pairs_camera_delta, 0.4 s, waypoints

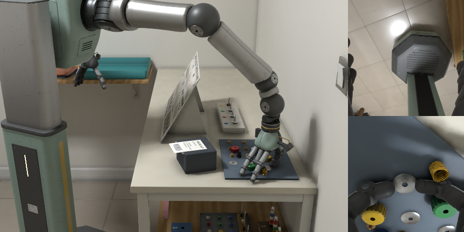R 315 179 1467, 1 93 37, -79 24 -57, 22, tips 0 -22 128, 23 97 134, 0 18 130, -23 100 131. L -402 -154 2098, 1 93 37, 90 16 -41, 126, tips 0 76 145, 23 -74 147, 0 -74 147, -23 -74 147. Base. Camera 721, -1 -93 -37

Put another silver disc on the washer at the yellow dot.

R: position x=+1 y=-20 z=-8 rotation rx=+0.1 ry=+0.1 rz=-0.1 grip=-16 thumb thumb_x=+0 thumb_y=+4 thumb_z=-1 index index_x=+0 index_y=-8 index_z=+5 middle middle_x=+0 middle_y=-5 middle_z=-2 ring ring_x=+0 ring_y=-11 ring_z=+8 | L: position x=+0 y=+0 z=+0 | base forward=+0 left=+0 turn_left=+0.0
